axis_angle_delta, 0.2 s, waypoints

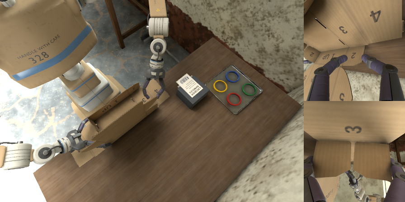R 444 -93 862, 7 79 -61, -100 9 0, 126, tips 0 -88 136, 0 78 142. L 511 197 893, 37 -55 -75, 59 76 -27, 31, tips 0 24 146, 0 -23 146. Base. Camera 733 3 1585, -28 23 -93, 70 71 -3

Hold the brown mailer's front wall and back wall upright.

right position: 0.1 0.0 -0.1; rotation: 0.54 0.69 0.48 0.2; thumb: 0.0 1.3 0.6; index: 0.0 -2.1 0.7
left position: 3.0 -0.7 -1.3; rotation: -0.28 0.38 -0.88 1.7; gripper: 3.1; thumb: 0.0 0.0 0.0; index: 0.0 0.1 0.0
base: 0.0 0.0 0.0
